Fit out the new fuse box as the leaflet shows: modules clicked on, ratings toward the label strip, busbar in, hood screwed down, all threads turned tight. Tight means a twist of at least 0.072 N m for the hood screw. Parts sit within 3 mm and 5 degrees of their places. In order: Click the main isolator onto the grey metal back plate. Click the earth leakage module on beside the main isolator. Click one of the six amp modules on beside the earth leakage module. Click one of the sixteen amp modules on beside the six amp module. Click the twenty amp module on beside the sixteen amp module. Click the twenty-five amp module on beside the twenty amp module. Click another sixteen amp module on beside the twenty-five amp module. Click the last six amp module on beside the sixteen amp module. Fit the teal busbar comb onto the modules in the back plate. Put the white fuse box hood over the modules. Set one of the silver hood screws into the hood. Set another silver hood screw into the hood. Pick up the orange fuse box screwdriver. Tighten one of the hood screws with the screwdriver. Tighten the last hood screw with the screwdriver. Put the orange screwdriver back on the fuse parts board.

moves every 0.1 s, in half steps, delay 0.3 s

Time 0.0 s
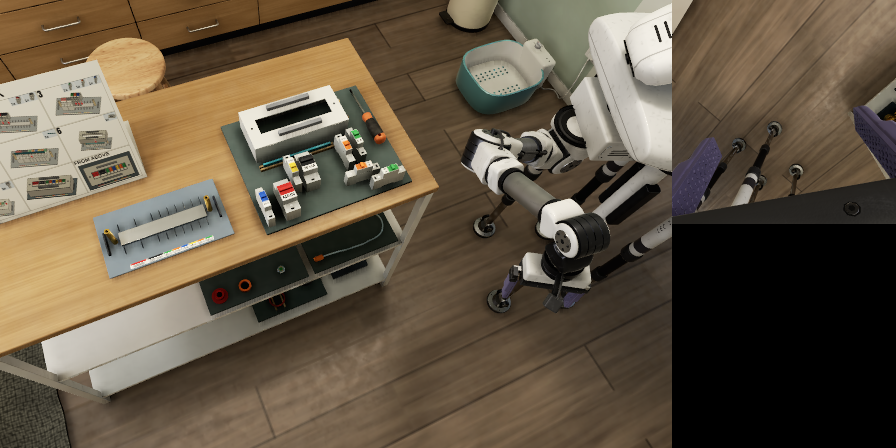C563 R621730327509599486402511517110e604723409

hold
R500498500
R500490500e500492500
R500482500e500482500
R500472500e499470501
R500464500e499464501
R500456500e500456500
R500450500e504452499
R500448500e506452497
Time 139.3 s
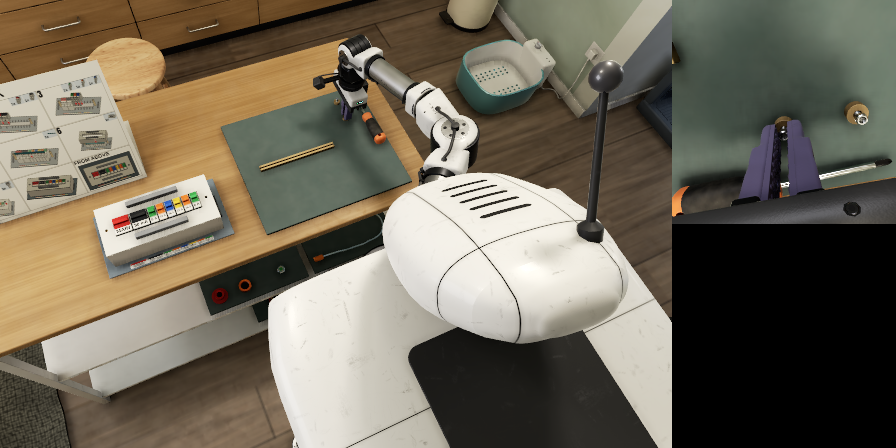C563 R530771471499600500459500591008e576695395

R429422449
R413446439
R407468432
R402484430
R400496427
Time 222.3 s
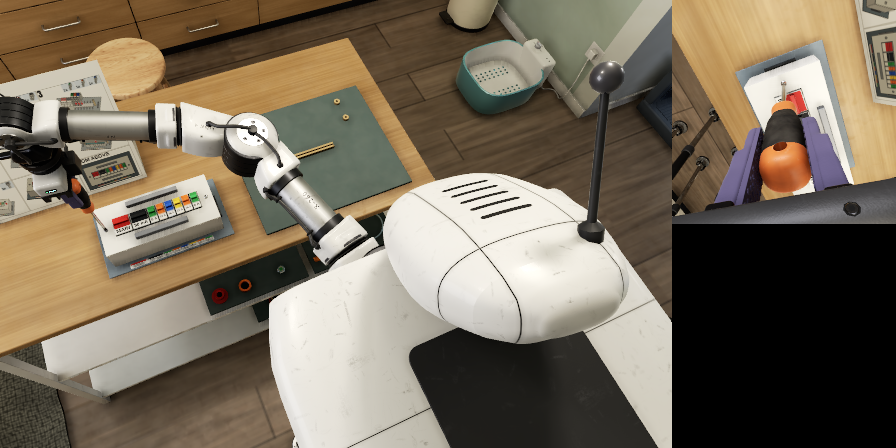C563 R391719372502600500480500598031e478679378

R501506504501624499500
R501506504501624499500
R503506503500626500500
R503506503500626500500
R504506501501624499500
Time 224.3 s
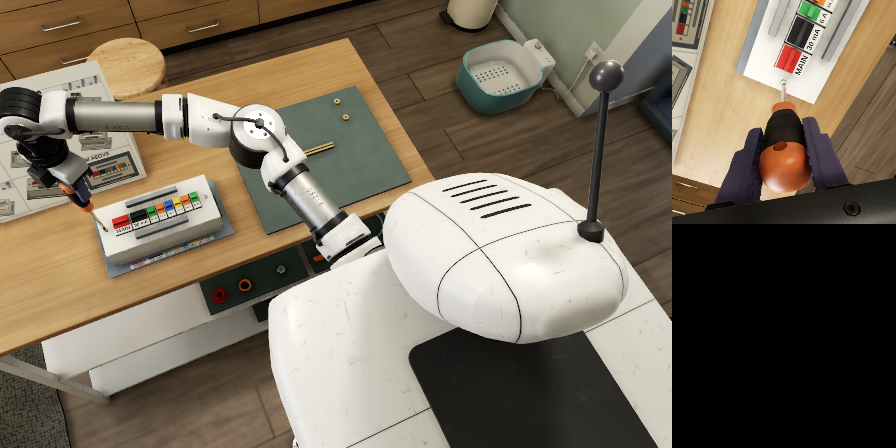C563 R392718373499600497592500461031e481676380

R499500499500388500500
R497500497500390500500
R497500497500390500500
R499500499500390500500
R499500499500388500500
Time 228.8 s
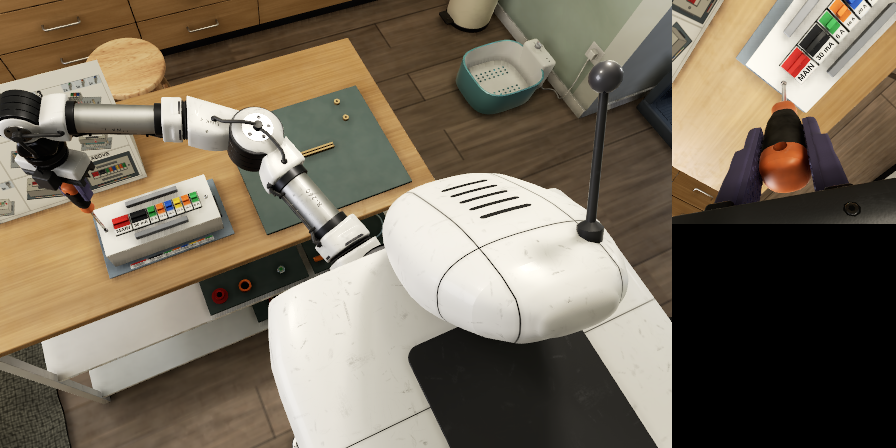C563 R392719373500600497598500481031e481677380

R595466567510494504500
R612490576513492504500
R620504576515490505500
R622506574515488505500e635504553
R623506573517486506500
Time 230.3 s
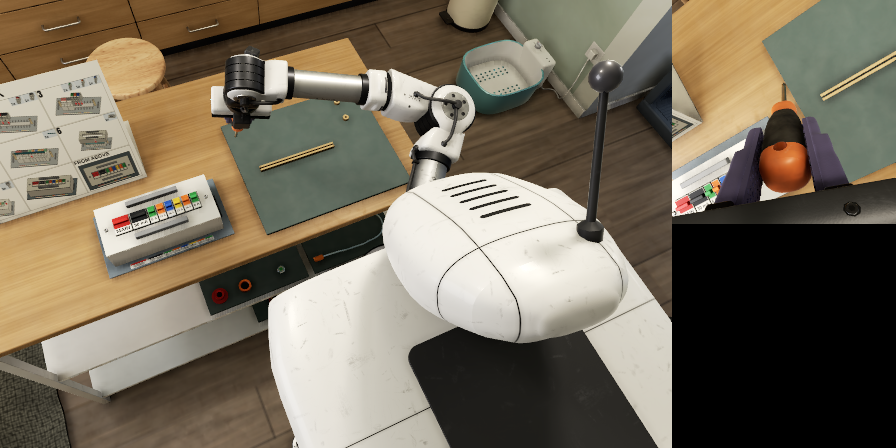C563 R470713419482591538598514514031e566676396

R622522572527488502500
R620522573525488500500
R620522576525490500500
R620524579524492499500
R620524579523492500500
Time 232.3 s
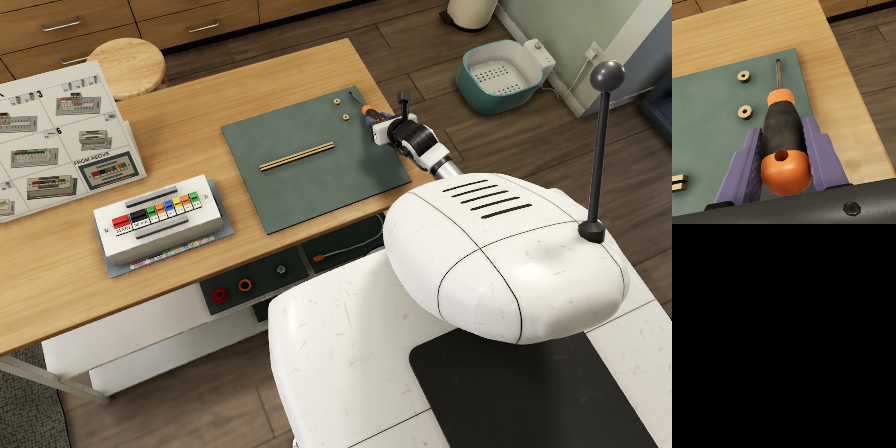C563 R549761461467558575591500540032e617729342

R500526497
R500516500
hold
hold
R500500500500500500500
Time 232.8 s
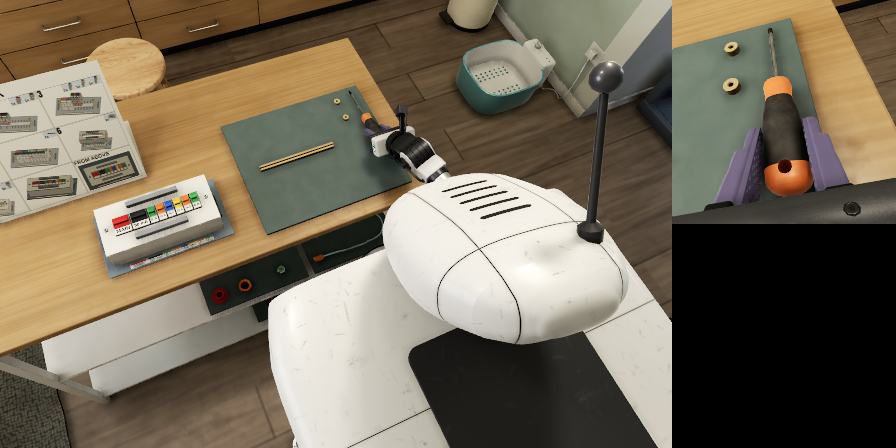C563 R549770459467558574591500540032e616734339

hold
hold
hold
R500500500500500500529
hold
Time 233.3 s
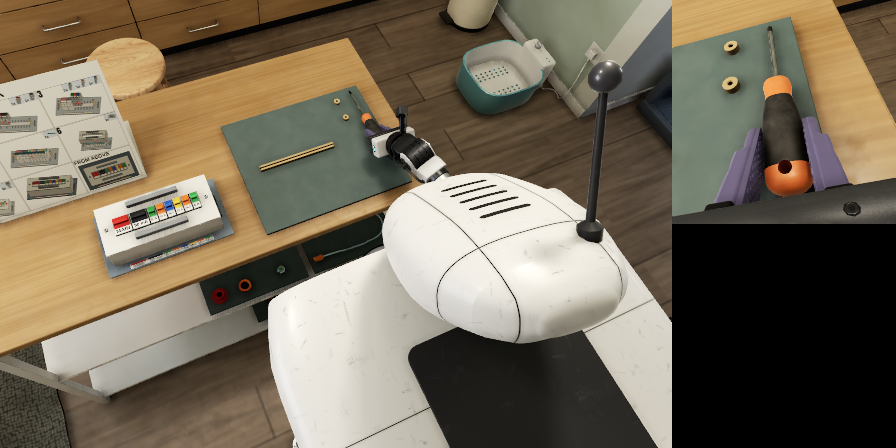C563 R549771459467558574591500541031e616734339

hold
hold
hold
hold
hold
hold
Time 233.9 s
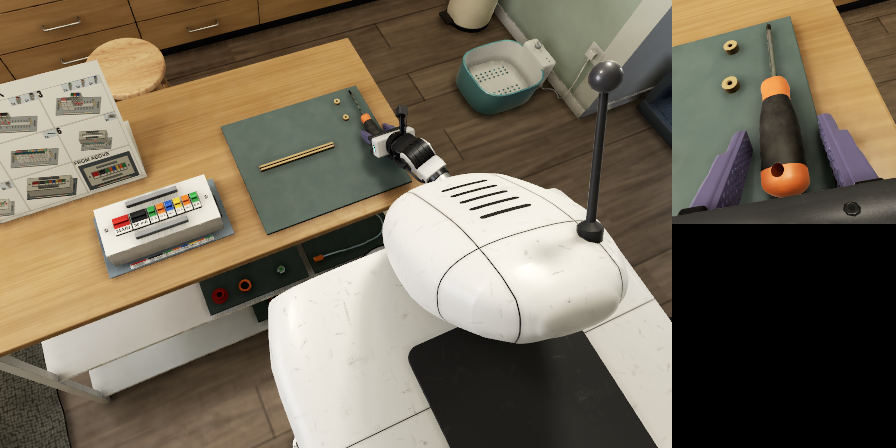C563 R549771459467558574591500541060e616734339

R500480500496500499500
R499454501
R499422501
R500402503
R500396503
R499404501e512440516
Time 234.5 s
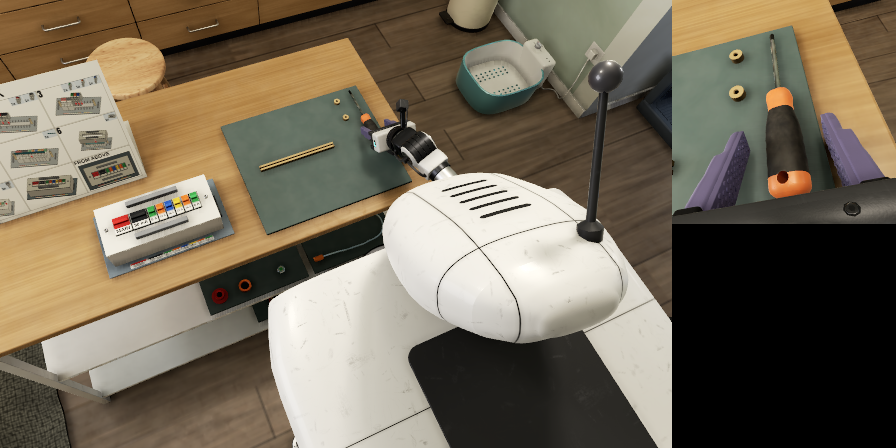C563 R549764459467560573591500541060e617731340

R499422501e510448513
R501444501
R501470501
hold
hold
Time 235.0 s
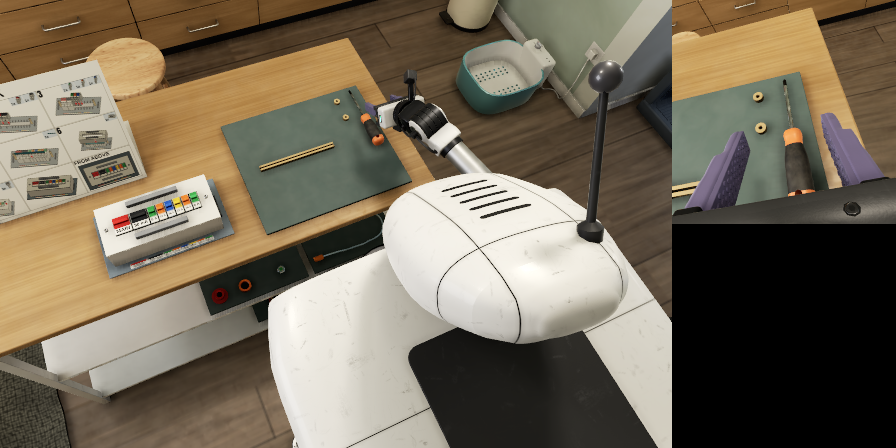C563 R549741460467560573591500541060e620717344

hold
hold
hold
hold
hold
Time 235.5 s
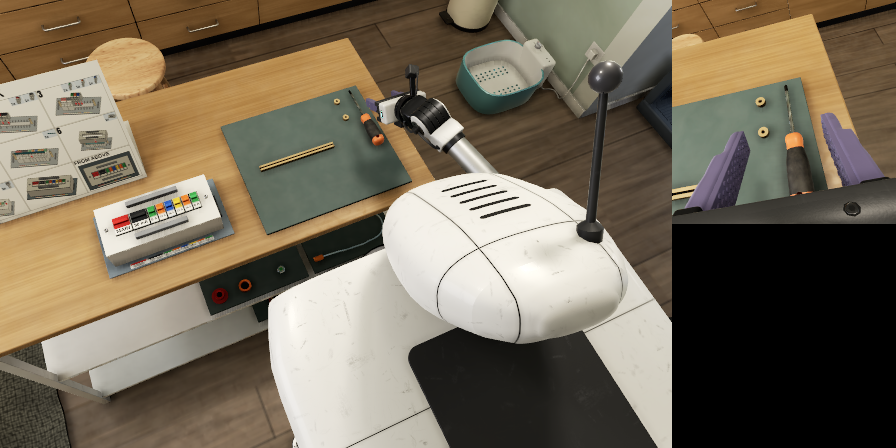C563 R549739460467560573591500541060e621715344

hold
hold
hold
hold
hold
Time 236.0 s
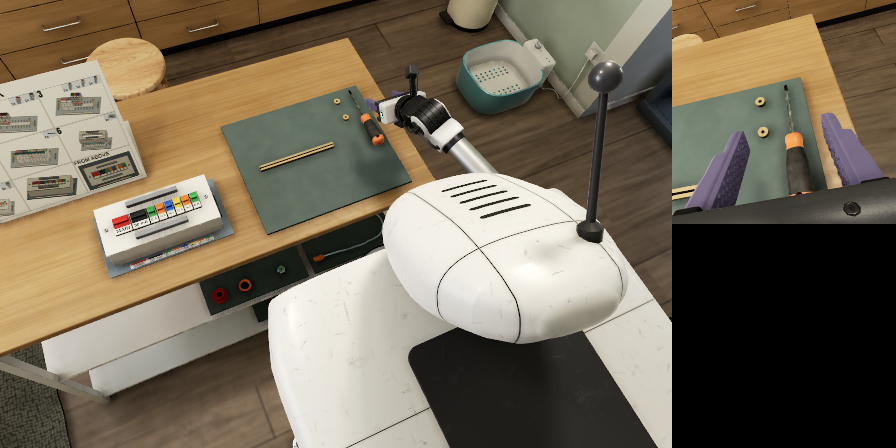C563 R549739460467560573591500541060e621715344

done
